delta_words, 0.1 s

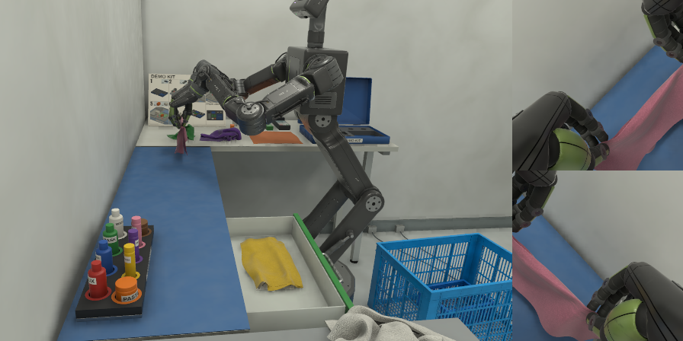R -299 360 1752, -1 100 0, -92 -2 -39, 0, tips 16 43 122, 21 57 125, 4 57 124, -13 53 121, -28 55 109. L -271 361 1589, -1 100 0, 100 1 -4, 0, tips 15 -42 123, 20 -56 125, 4 -56 124, -13 -51 122, -28 -53 110. Base. Camera 1321, 2 32 95, 100 -5 0

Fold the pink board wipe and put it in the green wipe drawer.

R right 27 near 6 ccw 1 tipright 1t500502499i499497498m500500500r500500500l500500500 L right 27 near 6 tipaway 0t500495499i500506498m500501500r500500500l500500500 B500500500
